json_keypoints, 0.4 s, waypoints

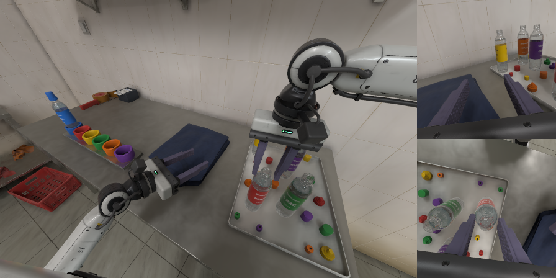R 411 -75 198, 0 0 -100, 11 99 0, 44. L 469 137 134, 81 -56 -17, -57 -82 0, 70. Base. Head 14 40. Camera 153 20 506, 74 18 -64, 24 -97 0
{"right": {"points": [410.8, -75.5, 318.5, 407.2, -107.2, 198.4, 414.5, -43.4, 198.5]}, "left": {"points": [371.1, 204.4, 153.6, 443.1, 100.4, 133.7, 494.0, 174.2, 133.5]}, "base": [0.0, 0.0, 0.000], "head": [0.239, 0.700]}

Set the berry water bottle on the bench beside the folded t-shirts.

{"right": {"points": [410.8, -75.5, 318.5, 408.5, -96.3, 198.4, 413.3, -54.4, 198.5]}, "base": [-0.1, 0.0, 0.000], "head": [0.242, 0.700]}
